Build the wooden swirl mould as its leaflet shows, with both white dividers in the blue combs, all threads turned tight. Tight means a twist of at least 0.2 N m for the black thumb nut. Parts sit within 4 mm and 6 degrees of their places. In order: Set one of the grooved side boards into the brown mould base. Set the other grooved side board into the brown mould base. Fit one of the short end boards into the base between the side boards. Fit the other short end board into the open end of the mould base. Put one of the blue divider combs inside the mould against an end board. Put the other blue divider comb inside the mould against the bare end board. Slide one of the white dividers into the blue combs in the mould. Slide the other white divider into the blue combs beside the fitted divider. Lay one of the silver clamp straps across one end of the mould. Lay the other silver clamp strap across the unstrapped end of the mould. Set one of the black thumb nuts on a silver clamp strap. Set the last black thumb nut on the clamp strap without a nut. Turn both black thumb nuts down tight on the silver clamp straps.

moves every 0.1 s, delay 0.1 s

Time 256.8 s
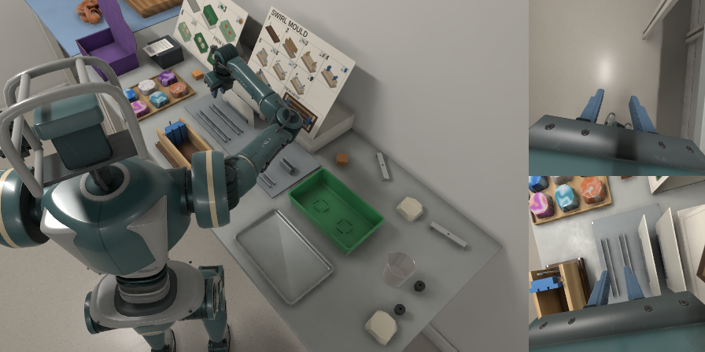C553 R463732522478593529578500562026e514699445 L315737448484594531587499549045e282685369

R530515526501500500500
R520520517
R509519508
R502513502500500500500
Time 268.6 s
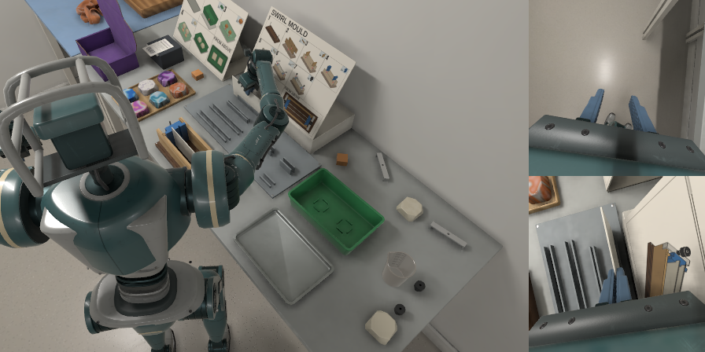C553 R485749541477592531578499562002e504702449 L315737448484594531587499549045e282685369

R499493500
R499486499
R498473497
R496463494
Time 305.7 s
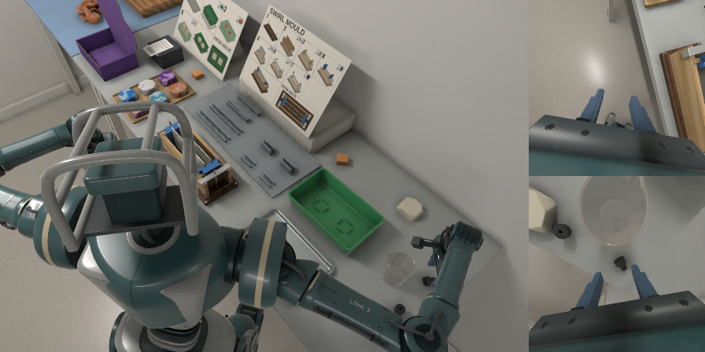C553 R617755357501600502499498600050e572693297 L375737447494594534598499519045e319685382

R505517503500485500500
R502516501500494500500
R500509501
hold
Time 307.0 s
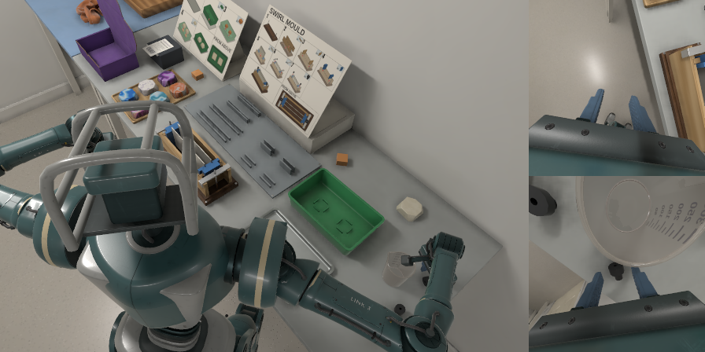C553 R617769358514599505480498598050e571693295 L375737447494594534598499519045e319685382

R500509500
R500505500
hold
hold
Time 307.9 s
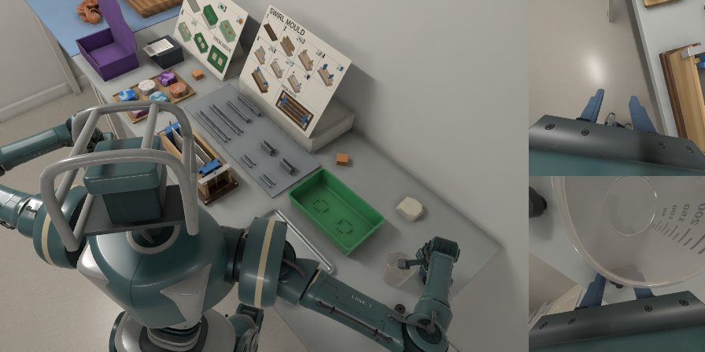C553 R617772358515599505480498598034e572693296 L375737447494594534598499519045e319685382

hold
hold
R500499500
R500493500
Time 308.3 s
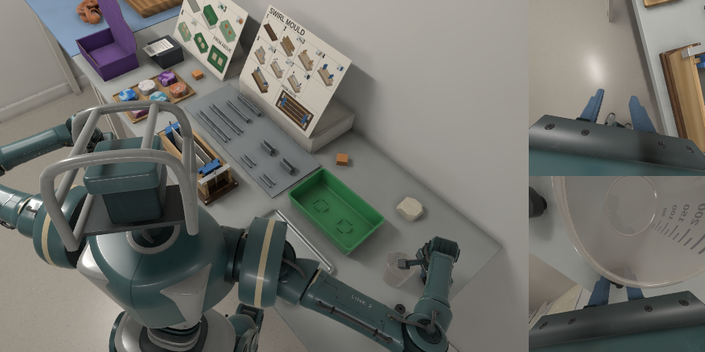C553 R617772358515599505480498598025e572693296 L375737447494594534598499519045e319685382

R500485500
R500474500
R500464500e495503492
R500459500
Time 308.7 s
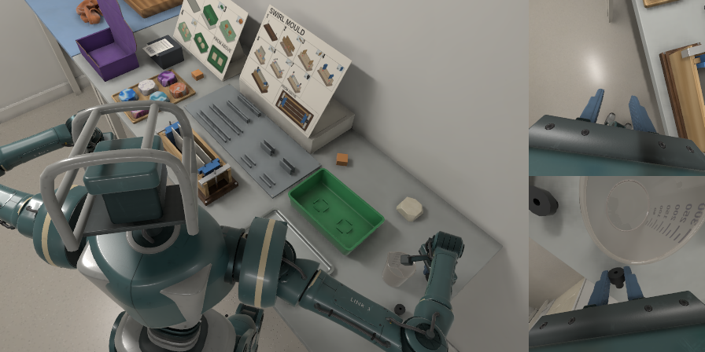C553 R617762358515599505480498598025e570693293 L375737447494594534598499519045e319685382

R498458501500501501500
R489457505500501504500
R478458511501502507500
R464469518501503510500e504502507
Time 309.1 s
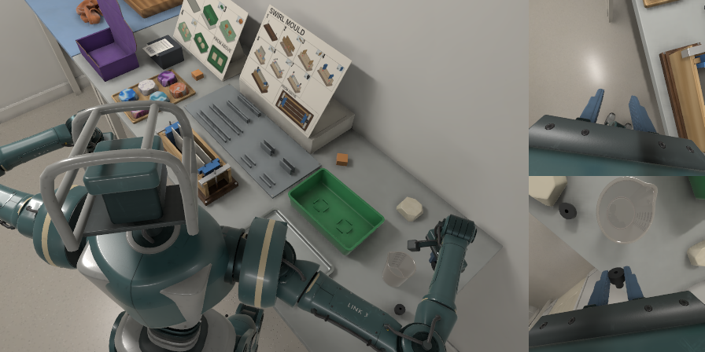C553 R613743360510599505481497598025e570692293 L375737447494594534598499519045e319685382

R453482523501504514500e506504511
R448491526501505516500
R447494527501505517500
R446495527502505518500
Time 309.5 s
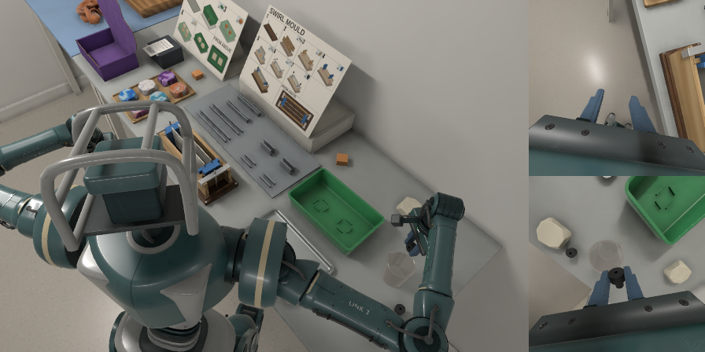C553 R592737370489599506489493599025e573692297 L375737447494594534598499519045e319685382

R445495528502505518500
R445495528502505518500e506502513
R446494527502505518500
R446494527502505519500
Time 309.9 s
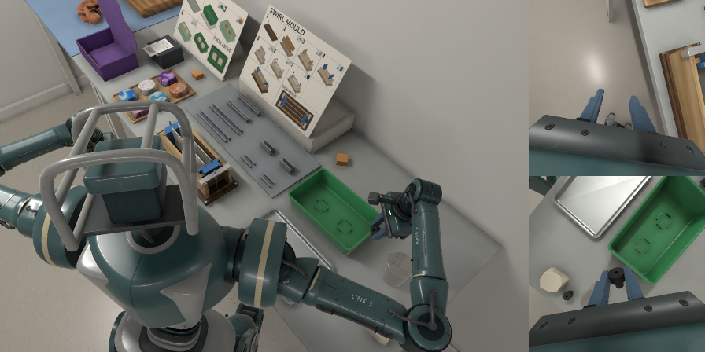C553 R568734382464593510498488599025e575691303 L375737447494594534598499519045e319685382

R446494527502506519500
R446494528502506519500
R446493528502506519500
R446493528502506519500
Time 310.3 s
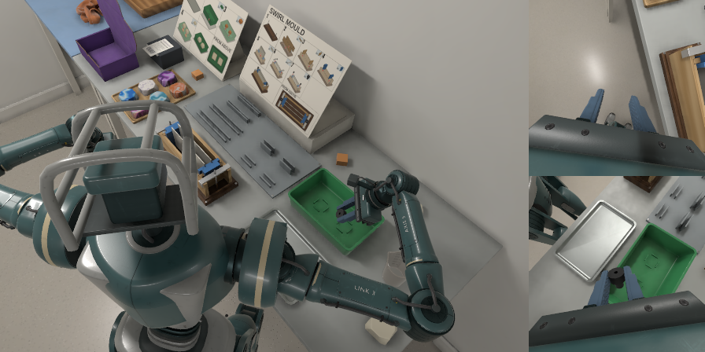C553 R545731393442580515509488599025e578689310 L375737447494594534598499519045e319685382

R446492528502506519500
R446492528502505519500
R447492528502505518500
R448492528502506518500
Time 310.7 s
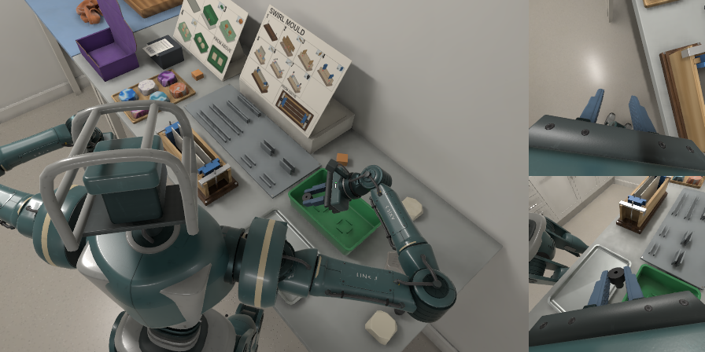C553 R523727404424561521519490598025e581687320 L375737447494594534598499519045e319685382

R447492528502506518500
R448492528502506518500
R448492528502506518500e501497539 Le500501500
R449492528502506517500e498499543
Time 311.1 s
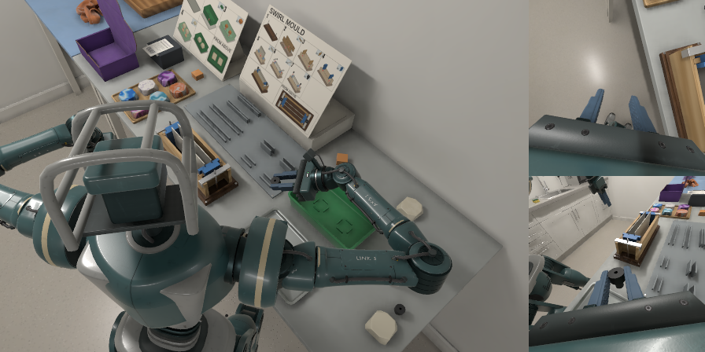C553 R500723415412539528528494596025e582686335 L375737447494594534598499519045e319685382

R450492528502506516500e495504545
R453495526502505515500
R459500522502505514500
R474507515501504509500
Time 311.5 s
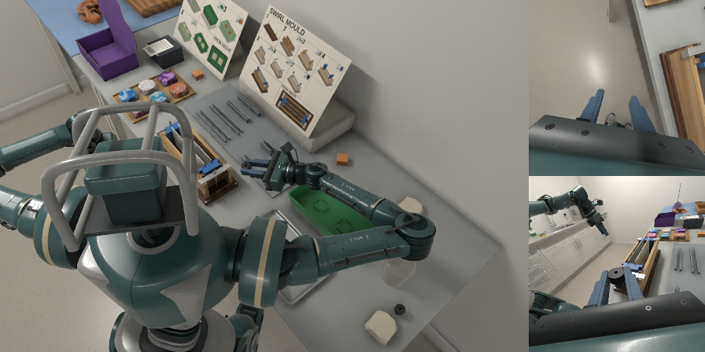C553 R480720426408518534535499594025e579691353 L375737447494594534598499519045e319686382

R490513507
R499510503
hold
R500501501
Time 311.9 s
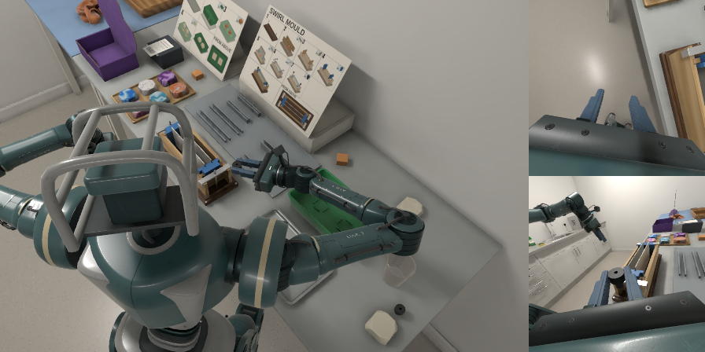C553 R478724428408516536536500593025e578695356 L375737447494594534598499519045e319686382

R500501500500500500500
R500500500
R500500500
B501502498
B501506494
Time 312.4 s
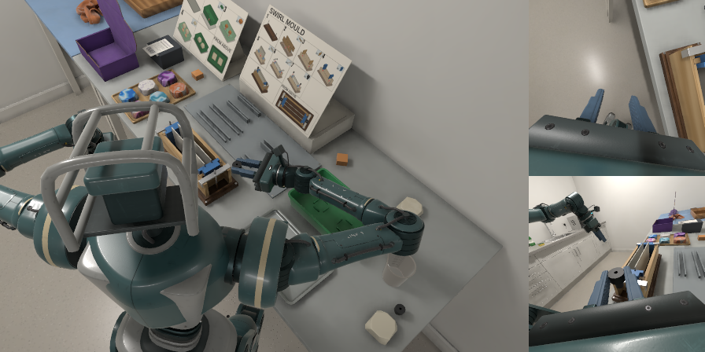C553 R478724428408515536536500593025e578695356 L375737447494594534598499519045e319686383

B501511490
B502515485
B503518481
B503522478
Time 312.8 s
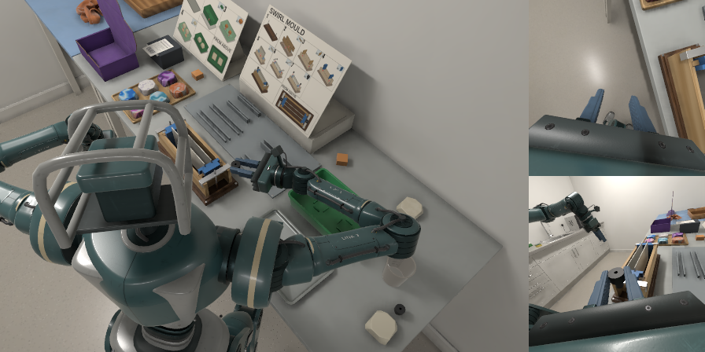C553 R476724428409515539540500592025e573695352 L374737451495594534599499515045e315686390

B504525475
B504529471
B505531468
B505533466
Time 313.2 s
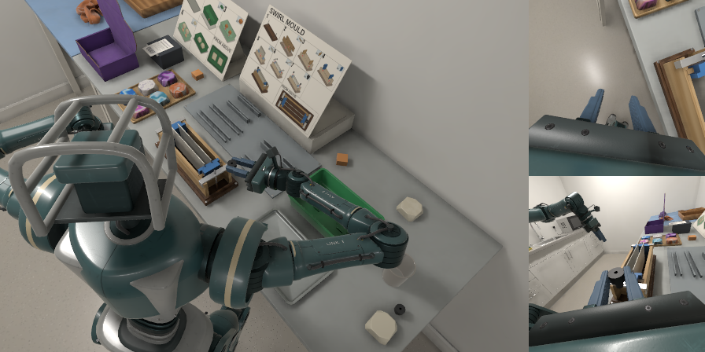C553 R473724430413515546547500588025e563695346 L373737460498594535600499507045e309686405

B506535464
B506537463
B506538462
B506538461
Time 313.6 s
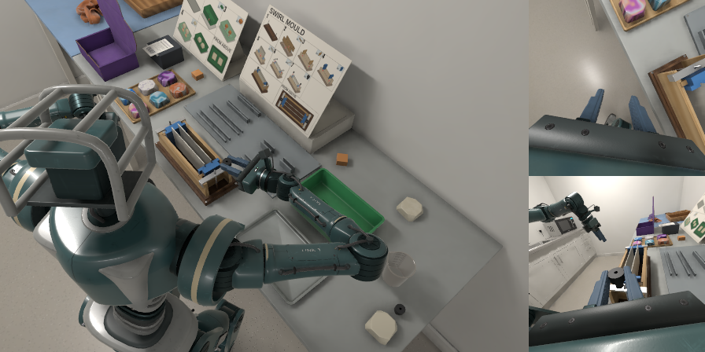C553 R469724432418516556556500583025e549695339 L373737473502594535600499496045e303686426

B507538461
B507538461
B506537462
B505535464
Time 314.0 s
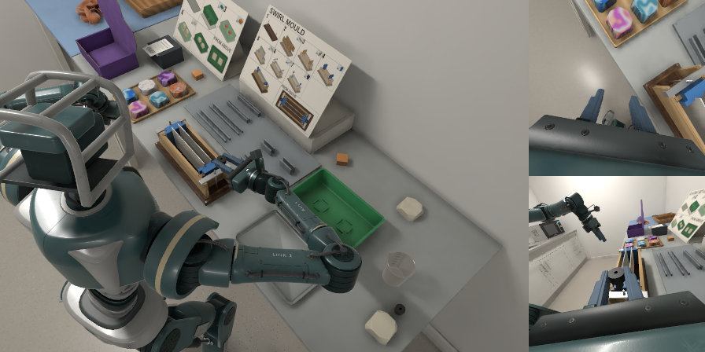C553 R465724435425516565566500575025e533695333 L375737487506594534599499485045e300686448

B505533467
B505531468
B505528471
B504525474
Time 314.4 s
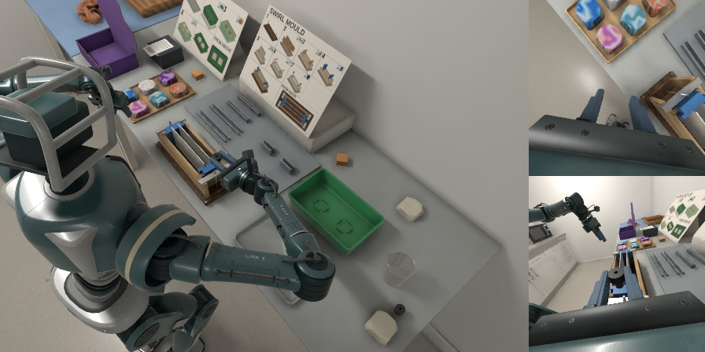C553 R462724437432516572573500569025e520695329 L377737499509594533597499475045e299686466

B503522478
B502518481
B502514485
B502510490
